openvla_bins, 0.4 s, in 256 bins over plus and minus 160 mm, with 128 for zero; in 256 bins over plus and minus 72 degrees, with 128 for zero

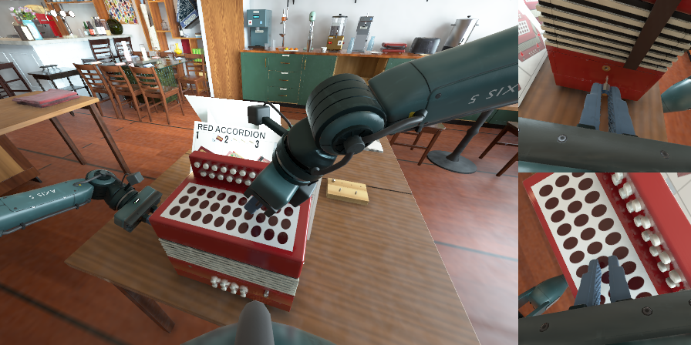R -7 54 345, -43 53 73, 52 -52 68, 12. L -233 146 517, 83 55 12, -29 59 -75, 11. Base. Head -1 38. Camera 520, 0 -79 -62

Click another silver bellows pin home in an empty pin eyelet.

128 128 128 128 128 128 27 129 129 129 128 128 128 1 128 128 128 128 128
